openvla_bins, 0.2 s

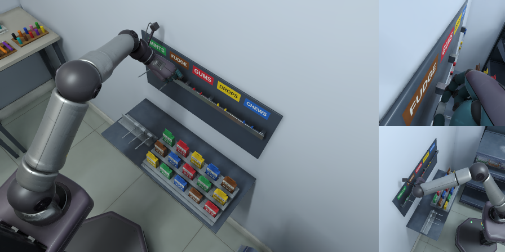R -60 -210 1062, 29 17 94, 76 55 -34, 11, tips 17 28 107, 18 64 108, 6 45 63, -10 42 56, -22 42 51. Base. Camera 1144, 4 -56 -83

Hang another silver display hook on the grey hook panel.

129 130 133 128 128 128 0 128 128 128 128 128 128 128 128 128 128 128 128 128 128 128 128 128 128
